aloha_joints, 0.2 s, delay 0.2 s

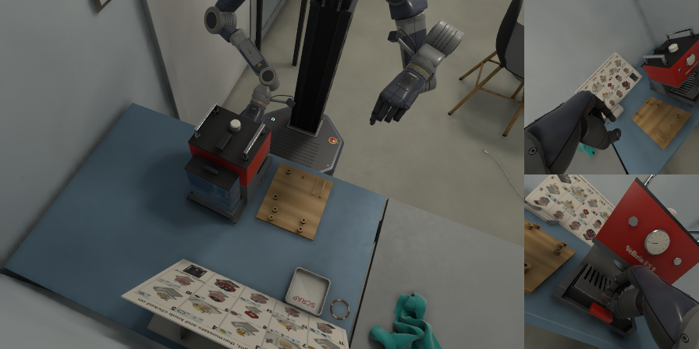R joints 53 29 -114 90 -39 -60 90, 506 -85 61, 45 -2 -89, 89 -8 45, 0, tips 14 41 124, 24 55 125, 5 56 125, -10 43 56, -22 42 51. L joints 60 40 -34 121 54 -96 -8, 458 272 345, 25 -10 -96, -91 33 -26, 6, tips 15 -32 124, 16 -62 126, 7 -44 74, -10 -40 66, -21 -39 59. Torso joints 656. Base. Camera 1114 189 1068, -45 -16 -88, -39 92 4
[1.043, 0.690, -0.599, 2.104, 0.940, -1.676, -0.133, 0.06, 0.015, -0.032, 0.124, 0.016, -0.062, 0.126, 0.007, -0.044, 0.074, -0.010, -0.040, 0.066, -0.021, -0.039, 0.059, 0.930, 0.514, -1.989, 1.568, -0.682, -1.040, 1.564, 0.00, 0.014, 0.041, 0.124, 0.024, 0.055, 0.125, 0.005, 0.056, 0.125, -0.010, 0.043, 0.056, -0.022, 0.042, 0.051, 0.656, 0.000, 0.000, 0.000]

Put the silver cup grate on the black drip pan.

[1.043, 0.690, -0.599, 2.104, 0.941, -1.676, -0.132, 0.06, 0.015, -0.032, 0.124, 0.016, -0.062, 0.126, 0.007, -0.044, 0.074, -0.010, -0.040, 0.066, -0.021, -0.039, 0.059, 0.882, 0.522, -1.900, 1.583, -0.544, -1.052, 1.458, 0.00, 0.015, 0.055, 0.119, 0.022, 0.047, 0.122, 0.005, 0.047, 0.121, -0.010, 0.042, 0.056, -0.022, 0.042, 0.051, 0.656, 0.000, 0.000, 0.000]
